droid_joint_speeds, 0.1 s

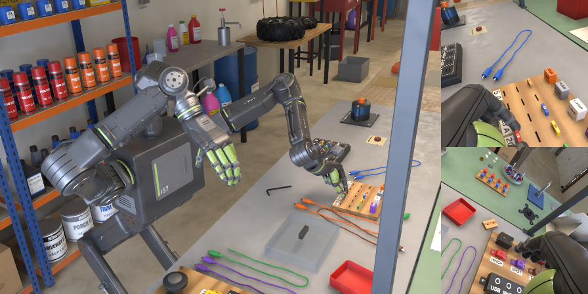R joints 136 38 -84 97 -81 101 -120, 421 -143 1184, 0 0 -100, 100 0 0, 96, tips 15 -12 123, 21 106 124, 4 106 125, -13 107 122, -28 104 102. L joints -51 136 42 111 72 -90 168, 506 362 902, 46 9 -88, 17 -99 -1, 5, tips 15 -33 125, 15 -63 125, 6 -44 65, -10 -42 57, -22 -41 52. Torso joints 290. Base. Camera 1031 -797 1676, -61 67 -44, 76 65 -5

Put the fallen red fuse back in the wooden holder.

[0.00, 0.00, 0.00, 0.00, 0.00, 0.00, 0.00, 0.00, 0.000, 0.000, 0.000, 0.000, 0.000, 0.000, 0.000, 0.000, 0.000, 0.000, 0.000, 0.000, 0.000, 0.000, 0.000, -0.02, -0.04, -0.04, 0.07, -0.14, 0.04, 0.13, 1.00, 0.000, 0.000, 0.000, 0.000, 0.000, 0.000, 0.000, 0.000, 0.000, 0.000, 0.000, 0.000, 0.000, 0.000, 0.000, 0.000, 0.000, 0.000, 0.00]
